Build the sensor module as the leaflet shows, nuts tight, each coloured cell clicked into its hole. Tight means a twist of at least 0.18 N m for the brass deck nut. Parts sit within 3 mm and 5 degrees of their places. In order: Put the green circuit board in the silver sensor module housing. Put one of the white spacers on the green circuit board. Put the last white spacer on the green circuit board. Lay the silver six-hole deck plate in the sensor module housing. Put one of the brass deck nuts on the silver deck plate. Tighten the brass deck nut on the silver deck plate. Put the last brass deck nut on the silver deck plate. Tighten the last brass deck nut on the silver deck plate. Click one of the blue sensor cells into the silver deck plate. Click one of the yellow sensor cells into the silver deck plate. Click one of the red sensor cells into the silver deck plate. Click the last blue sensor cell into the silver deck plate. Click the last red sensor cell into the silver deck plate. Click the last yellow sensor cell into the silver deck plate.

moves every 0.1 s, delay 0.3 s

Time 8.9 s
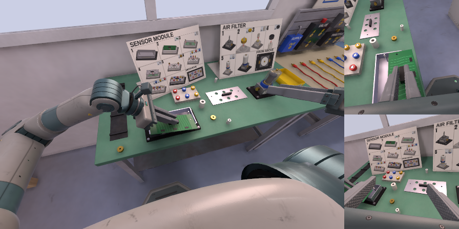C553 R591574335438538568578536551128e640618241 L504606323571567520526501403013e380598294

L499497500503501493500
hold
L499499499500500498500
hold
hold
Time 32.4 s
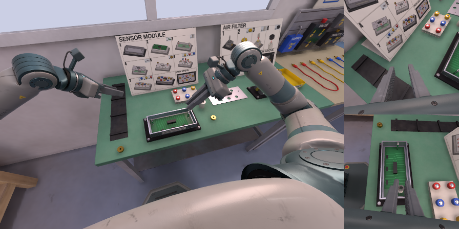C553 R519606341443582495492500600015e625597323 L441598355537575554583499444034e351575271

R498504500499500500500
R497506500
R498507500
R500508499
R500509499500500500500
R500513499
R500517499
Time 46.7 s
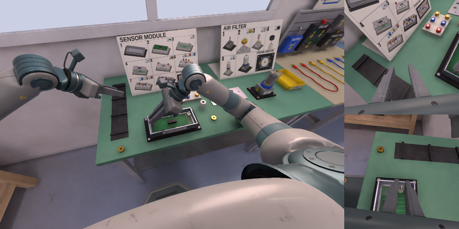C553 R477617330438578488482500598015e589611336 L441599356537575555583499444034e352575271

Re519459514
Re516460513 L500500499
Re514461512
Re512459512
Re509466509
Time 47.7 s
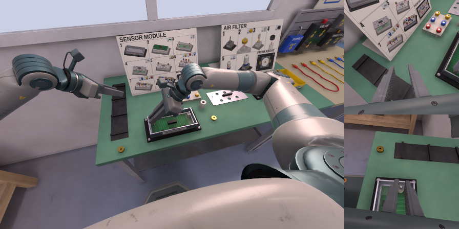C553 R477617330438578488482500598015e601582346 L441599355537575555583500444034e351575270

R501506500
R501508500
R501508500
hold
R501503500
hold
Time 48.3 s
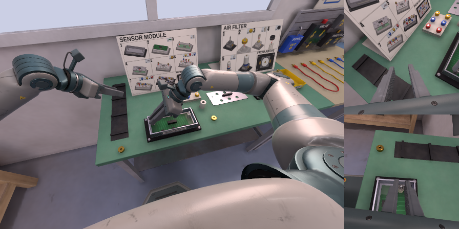C553 R477620330438578488482500598015e601583346 L441599355537575555583500444034e351575270

hold
hold
R501500500500500500514
R501500500500500500506
hold
hold
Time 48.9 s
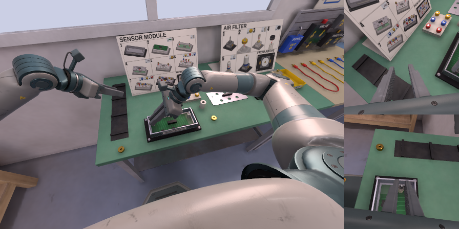C553 R477620330438578488482500598015e601584345 L441599355537575555583500444034e351575270

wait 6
R500500498
hold
hold
hold
R500489499
R501479499
R506468502
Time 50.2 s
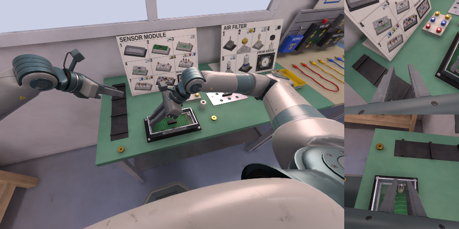C553 R477621329438578488482500598021e601584345 L441599355537575555583500444034e351575270

R514465505500500499522
R530472513501499499500
R545482521
R557493527500498499500e555482472
R561499529
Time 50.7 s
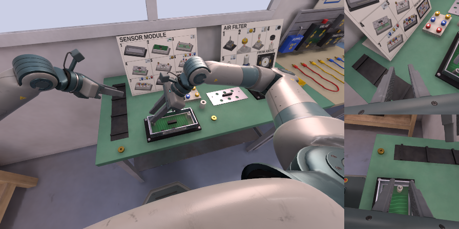C553 R479611331439578488482500598043e602579347 L441599355537575555583499444034e351575270

R561503530500498498500
R561504529
R561504530
R561505529500499498500
R562505529501498498500
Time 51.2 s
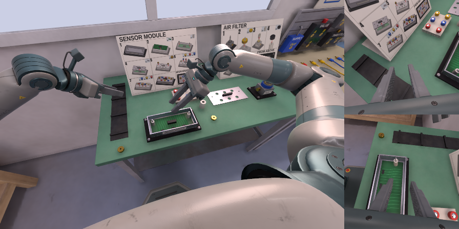C553 R503608343440579487479500598043e623571335 L441599355537575555583500444034e351575270

R561505529
R561504530501499498500e522489475
R561504530501499498500e518488479
R561504529
R561505529500498498500
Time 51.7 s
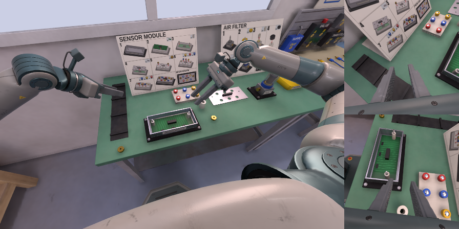C553 R530611356442580486477500597043e639567321 L440599355537575555583500444034e351575270

R561504529500498498500
R561504530
R560504529501499498500
R558504528501499498500
R552504525501499497500
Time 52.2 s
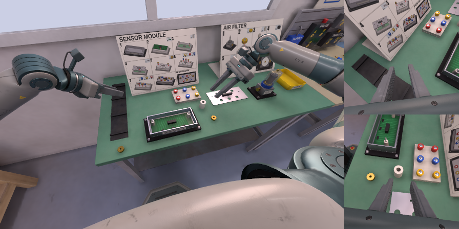C553 R559613371443581485475500597043e647562311 L440599355537575555583500444034e351575270

R545503522
R535502517501499498500
R526501512
R515501507
hold
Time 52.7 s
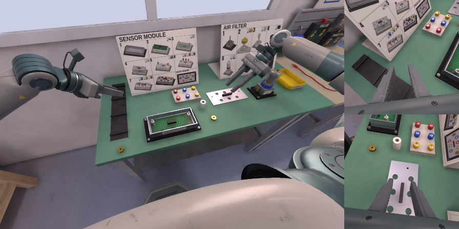C553 R581615382445582485473500596043e646562311 L440599355537575555583500444034e351575270

hold
hold
hold
hold
hold
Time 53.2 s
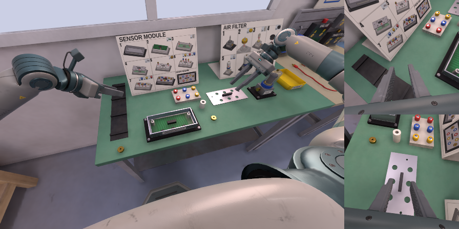C553 R585615384446583485473500596043e646562312 L440599355537575555583500444034e351575270

R498498498
hold
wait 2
R495505498500500500487
R490511496
R486517495
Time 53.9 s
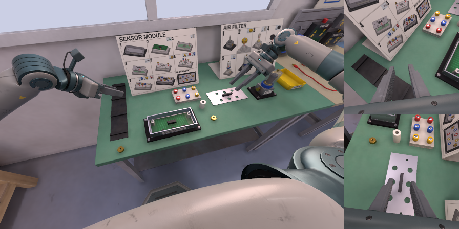C553 R585615384446583485473500596043e646562312 L440599355537575555583500444034e351575270

R486518495e497504504
R488518496e497503504
R492517496
R495515497
R497514498
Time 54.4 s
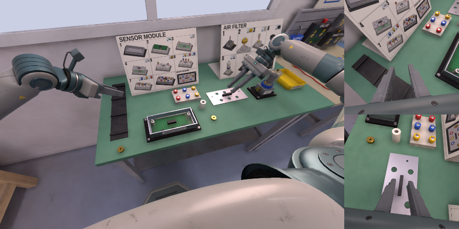C553 R580621383446583485473500596030e646564312 L440599355537575555583500444034e351575270

R498509498
R499504499
hold
R500499499500500499470
hold
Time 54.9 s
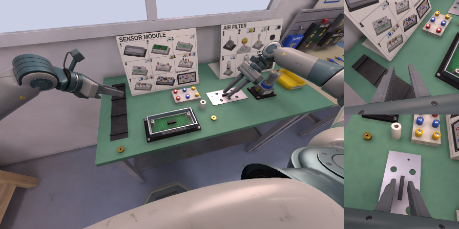C553 R579628382446583485473500596030e645565312 L440599355537575555583500444034e351575270

hold
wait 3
R499489499
R498479498
R494466495
R488459489
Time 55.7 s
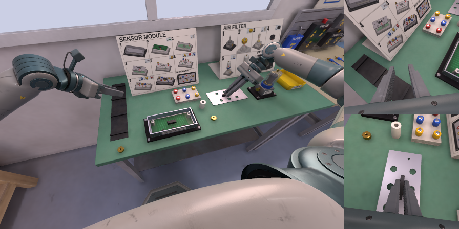C553 R579628382446583485473500596010e645565313 L440599355537575555583500444034e351575270

R478457480
R467460472500500501500
R458468465
R454475461
R451481459
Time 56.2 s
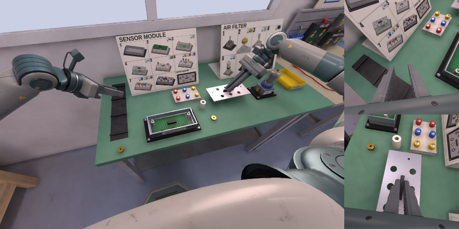C553 R574614378447583485473500596010e647561311 L440599355537575555583500444034e351575270

R450486457
R448491457
R448493456
R448495456e489503515
R448495457e489503517
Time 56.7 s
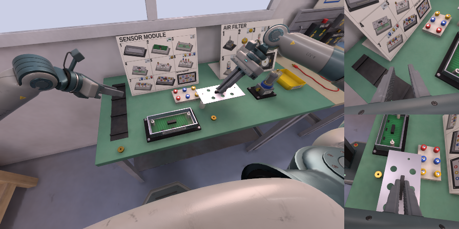C553 R556605363447583486474500596010e648560310 L440599355537575555583500444034e351575270

R448495457
R448495456
R448495457
R449495457
R450496458
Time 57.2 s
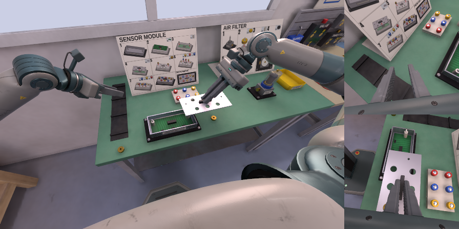C553 R534604345447583485474500596010e644561315 L440599355537575555583500444034e351575270

R451497459
R456501463e459510536
R464505468e464510529
R476511479e475511518
R487514488e485512508
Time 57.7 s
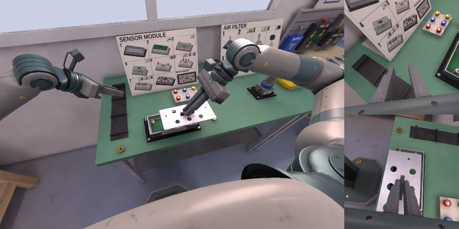C553 R510603326447583485473500596010e627566333 L441599355537575555583500444034e351575270

R495511495e494510502
R499505498500501500500e499504500
hold
hold
hold
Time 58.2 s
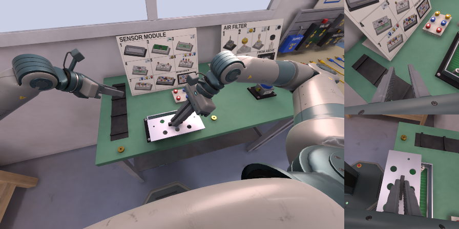C553 R502607319446583485473500596010e621570338 L441599355537575555583500444034e351575270

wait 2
R498499505
R496499513
R493500522
R492501527500500501500
R493503525
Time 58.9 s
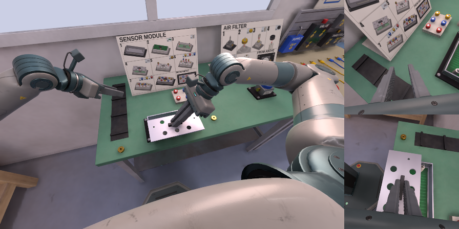C553 R502608319446583485474500597010e620570338 L441599355537575555583500444034e351575270

R494504521
R496507514
R498508508
R499507503
hold
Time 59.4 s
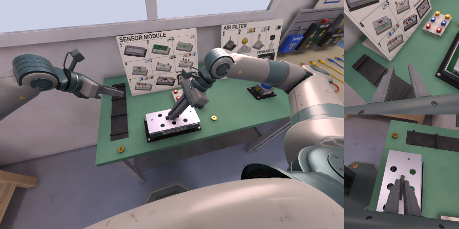C553 R499610330446583485474501597010e618572339 L441599355537575555583500444034e351575270

hold
hold
hold
hold
R501498499
hold
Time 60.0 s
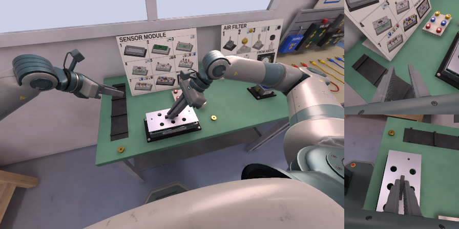C553 R499612332446583485474500597010e618573339 L441599355537575555583500444034e351575270

hold
R501499499
hold
R500502500
R500504500
R500507499
R500508499
R501508499
R501507499
hold
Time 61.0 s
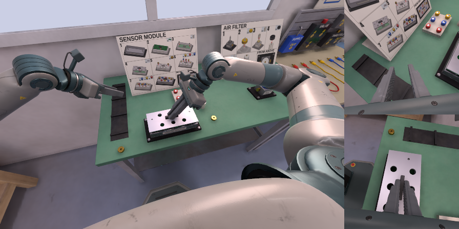C553 R499614332446583485474500597010e618574338 L441599355537575555583500444034e351575270

R500501499
hold
hold
R500500499500500500514
R500500499500500500512
hold
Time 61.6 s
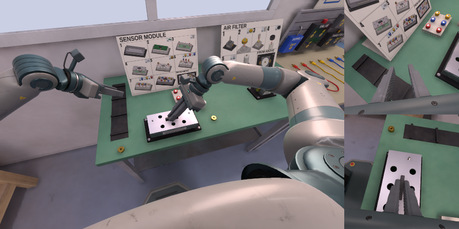C553 R499617332446583485474500597010e619576338 L441599355537575555583500444034e351575270

hold
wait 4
R500490499
R501482499501499500500
R508475500501497497500
R517476501502494494523e502478505
